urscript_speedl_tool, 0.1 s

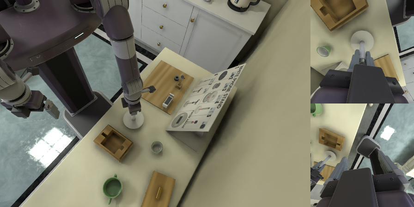R -341 600 246, 1 100 0, -100 1 -1, 94. L -31 764 348, 0 100 0, -29 0 96, 20. Base. Camera 1694, 8 89 45, 100 -9 0

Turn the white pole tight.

speedl(in_tool([0.000, 0.000, 0.000, 0.00, 0.00, 0.00]), a=5) # right
rq_move(0) # right
speedl(in_tool([0.008, -0.007, 0.001, 0.01, 0.02, 0.15]), a=5) # left
rq_move(255) # left
set_base([0.000, 0.000, 0.00])
